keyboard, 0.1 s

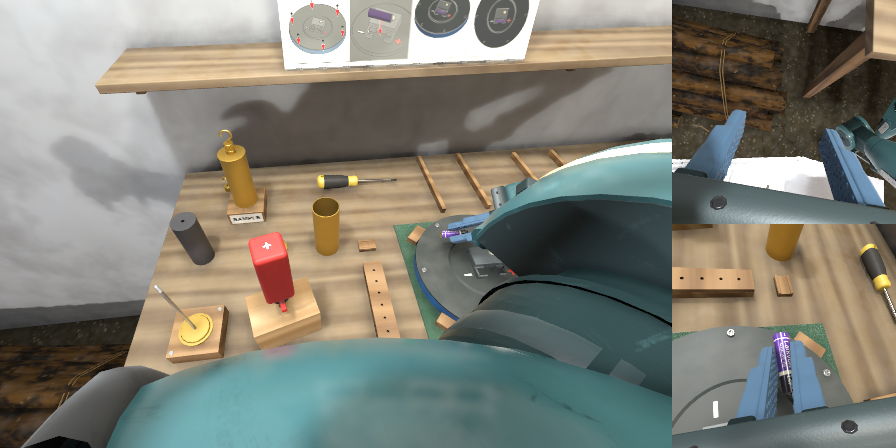R 219 423 338, -74 63 24, -6 -41 91, 13. L -514 316 -123, 1 87 49, 100 -1 -1, 64. Base. Head -35 50. Camera 519, 0 76 65, 100 0 0

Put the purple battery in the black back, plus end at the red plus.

R> d17 r2 s11 i1 q1 x5
